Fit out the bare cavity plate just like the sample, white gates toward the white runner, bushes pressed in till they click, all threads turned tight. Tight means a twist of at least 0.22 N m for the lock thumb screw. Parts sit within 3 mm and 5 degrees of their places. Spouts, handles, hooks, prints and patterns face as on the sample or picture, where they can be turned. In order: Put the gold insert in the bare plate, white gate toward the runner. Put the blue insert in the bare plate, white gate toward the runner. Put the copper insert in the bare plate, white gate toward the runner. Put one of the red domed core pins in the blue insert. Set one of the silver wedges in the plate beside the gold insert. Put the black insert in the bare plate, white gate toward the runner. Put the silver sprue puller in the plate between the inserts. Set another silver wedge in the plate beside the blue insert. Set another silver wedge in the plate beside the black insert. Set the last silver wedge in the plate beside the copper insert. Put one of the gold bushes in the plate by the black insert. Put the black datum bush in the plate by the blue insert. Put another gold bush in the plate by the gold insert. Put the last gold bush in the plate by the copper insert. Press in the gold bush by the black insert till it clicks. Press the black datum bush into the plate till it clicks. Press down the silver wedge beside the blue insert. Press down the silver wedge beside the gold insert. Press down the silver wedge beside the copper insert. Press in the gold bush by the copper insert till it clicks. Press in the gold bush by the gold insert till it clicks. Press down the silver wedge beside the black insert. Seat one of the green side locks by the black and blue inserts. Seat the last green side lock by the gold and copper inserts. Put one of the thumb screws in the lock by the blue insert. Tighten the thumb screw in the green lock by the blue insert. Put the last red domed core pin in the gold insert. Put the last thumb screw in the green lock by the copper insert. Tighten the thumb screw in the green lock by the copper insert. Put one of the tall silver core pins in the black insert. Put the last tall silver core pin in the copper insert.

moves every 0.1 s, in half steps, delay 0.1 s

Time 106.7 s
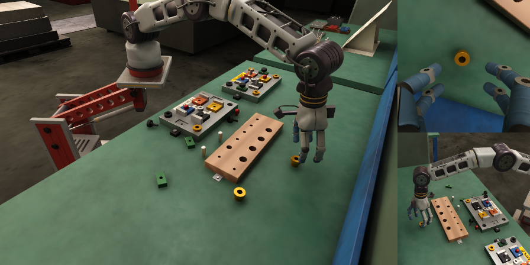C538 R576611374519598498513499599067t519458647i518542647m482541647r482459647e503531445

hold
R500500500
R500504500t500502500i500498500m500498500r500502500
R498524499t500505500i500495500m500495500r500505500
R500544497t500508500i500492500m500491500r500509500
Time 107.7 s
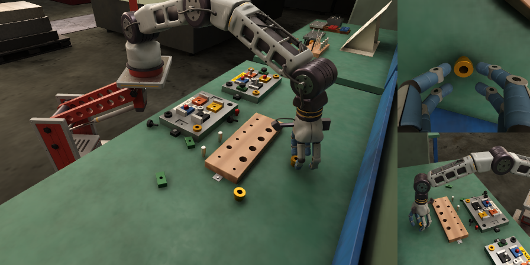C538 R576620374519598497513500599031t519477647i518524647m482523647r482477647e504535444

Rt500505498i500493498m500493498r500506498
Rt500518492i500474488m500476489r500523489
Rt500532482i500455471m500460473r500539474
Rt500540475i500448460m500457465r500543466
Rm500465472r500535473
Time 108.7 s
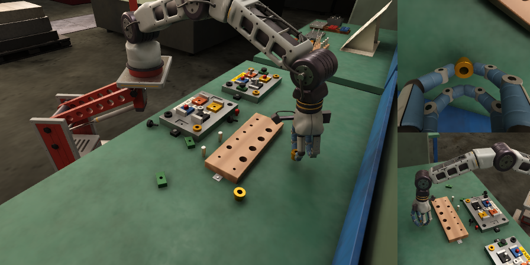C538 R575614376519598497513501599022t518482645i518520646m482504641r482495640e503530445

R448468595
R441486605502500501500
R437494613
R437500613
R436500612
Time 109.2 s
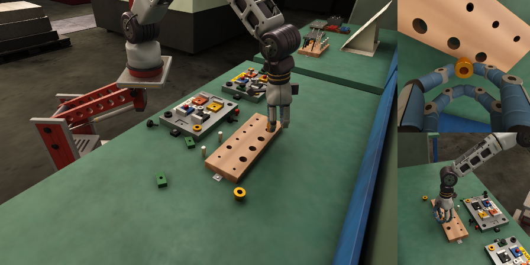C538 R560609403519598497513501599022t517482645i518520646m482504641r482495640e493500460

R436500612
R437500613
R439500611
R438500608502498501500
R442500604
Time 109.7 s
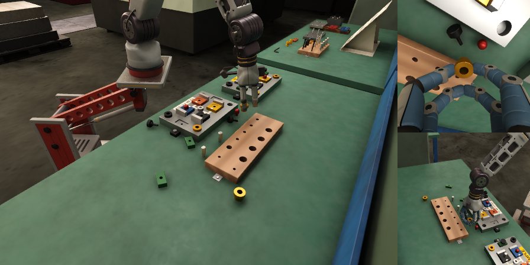C538 R544609433519598497513501599022t517482645i518520646m482504641r482495640e483481477

R455506581
R471512553
R487512525
R494504508
Rt501539475i499447459m500464470r500536471
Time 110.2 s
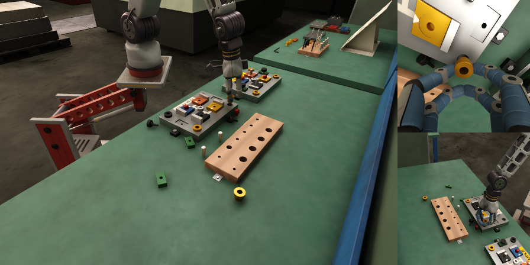C538 R535611448519598497512500599022t517482645i518520646m482504641r482495640e477475487

Ri499447459
Ri499447459
R501504498i499447459
R502508497500500503500i499447459
R502510497i498447459
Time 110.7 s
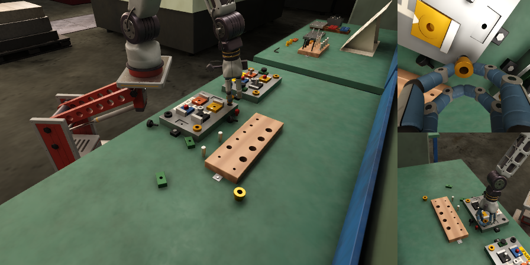C538 R535611448519598498512500599022t519482645i518520646m482504641r482495640e477475486

R504508498i498447459
Ri498447459
R501502498i498447459
R500506500i498447459
R500510500i498447459
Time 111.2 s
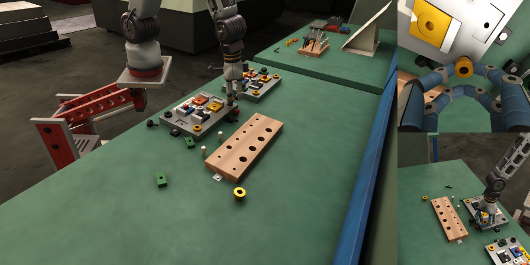C538 R535613448518598498512500599022t519482645i518520646m482504641r482495640e479476485

R500510500i498447459
R500510500i498447459
R500512500i498447459
R500510500i498447459
Ri498447459
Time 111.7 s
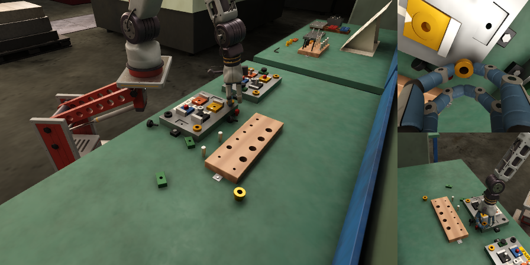C538 R535616448518598498512500599022t519482645i518520646m482504641r482495640e481478484

Ri498447460
R500502500i498447459
Ri498447459
Rt500527486i499460478m500474483r500526483
Rt500507498i500489497m500493497r500507497
R500502500500502500500t500499500i500500501m500499500r500501500
Rm500500499r500500499
R500500500i500501500m500500499r500500499
R500496500t500500499m500500499r500500499
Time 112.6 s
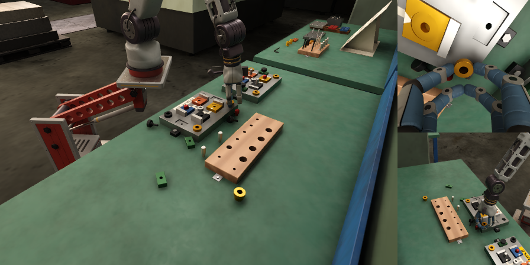C538 R535616448518598498513500599026t519479646i518521646m482506642r482493641e481478484

R500484497500498500500t500498500i500503500m500502500r500498500
R500462493t500492500i500507500m500512503r500487503
R500448473t500488501i500510500m500520504r500480505
R498452432500496503500t500487501i500512500m500523504r500478505
R497462392501492506500t500488501i500511500m500520503r500480503
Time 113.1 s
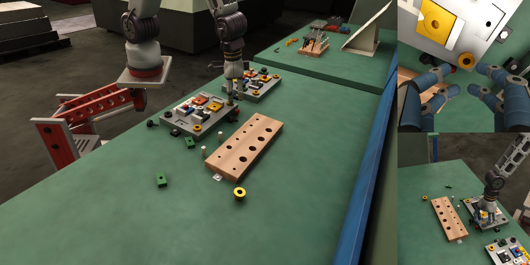C538 R535609445518598498512500599041t519472646i518528647m482517644r482483644e477475485

R496480373500490507500t500489500i500511500m500516501r500484501
R495492368498486506500t500494500i500507500m500511500r500489500
R496500366498484506500t500498500i500503500m500506500
R496500366500486507500
R496502366500486507500
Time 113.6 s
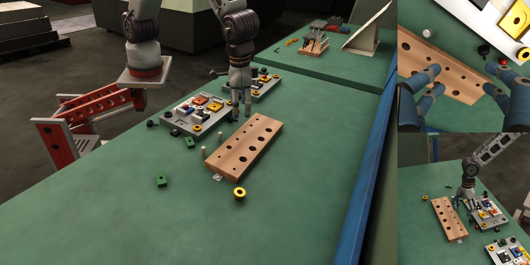C538 R534604412512599500501500600067t519458647i518541647m482540646r482460647e478483470

R495502365498484506500
R496502366497484508500
R498500367497486508500
R497500372498486506500
R497502379498486506500
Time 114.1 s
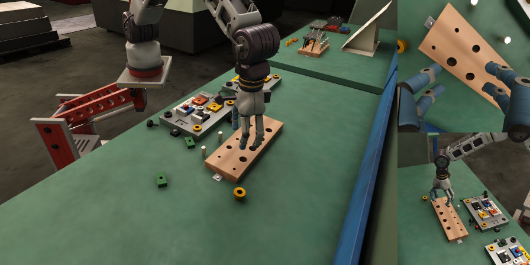C538 R532604373504600501486500599067t519458647i518541647m482541647r482459646e483508444

R499508400499490504500
R499512420498494503500
R500514428
R500522438497498500500
R499536457499498502500
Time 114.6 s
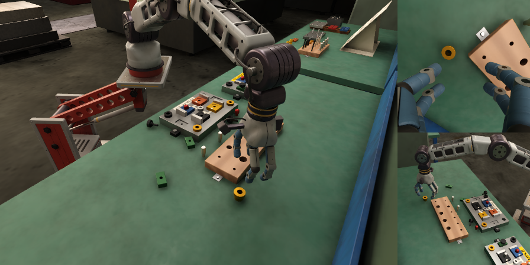C538 R531606351501600501479499598067t519458647i518541647m482541647r482459646e485531432

R499538477
R500524490
R501506496
hold
hold
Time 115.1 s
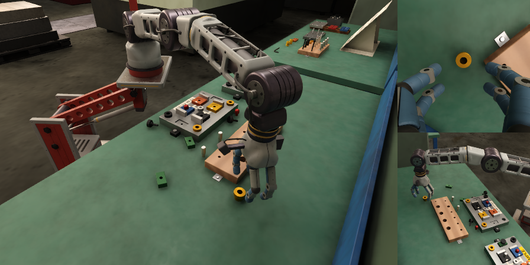C538 R531613345500600500478500598067t519458647i518541647m482541647r482459646e486547427

R497520500t500503500i500497500m500497500r500503500
R496542499t500506500i500494500m500494500r500506500
R496540499t500509500i500491500m500491500r500510500
R498526499t500511500i500489500m500489500r500511500
Rt500511500i500488500m500488500r500512500
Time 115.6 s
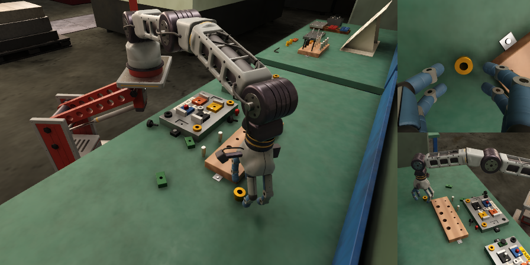C538 R530620345500600500478500598053t519466647i518535647m482534647r482466647e486548427

R500504500t500511500i500488500m500488500r500512500
Rt500511500i500488500m500488500r500512500
Rt500511500i500488500m500489500r500511500
Rt500506498i500492498m500493498r500507498
Rt500520491i500471486m500474487r500526487
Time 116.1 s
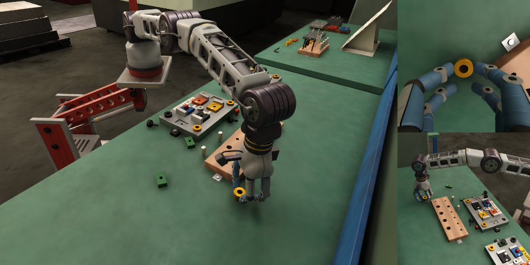C538 R530621345500600500478500598026t519479648i518521648m482519647r482482647e486548427

Rt500533480i500454469m500460472r500540472
Rt500538475i500449461m500460468r500539468
R500496500m500466473r500534473
R499474504t500537476i500448460
R497452510
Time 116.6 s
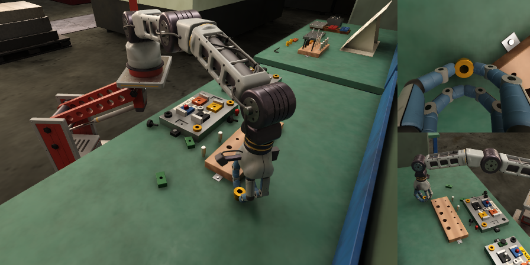C538 R530621345500600500478500598022t519482645i518520646m482505640r482496640e486548427

R494444532m500466473
R490450555500498500500
R488450568
R485464588500496500500
R481474610500496500500
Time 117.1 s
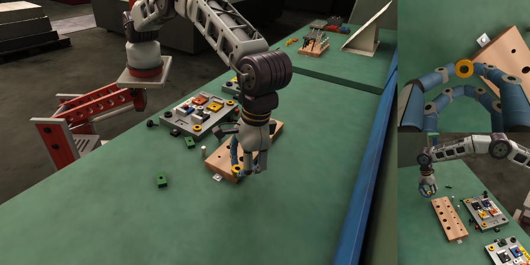C538 R528608355500600500478500597022t519482645i518520646m482505640r482496640e484523435

R478482625500496500500
R477492630502494501500
R476498631502492501500
R476502631502494501500
R476500631502494501500
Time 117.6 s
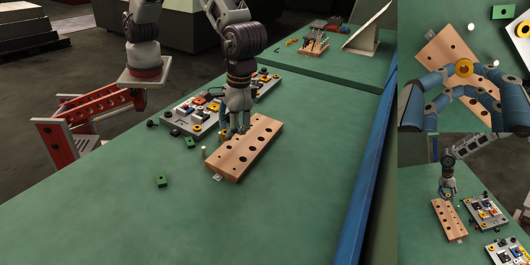C538 R523604390501600499472501596022t519482645i518520646m482505640r482496640e477489460

R476500631502494501500
R476500631502494501500
R477500630502494501500
R477500630503492500500
R477500630503492500500
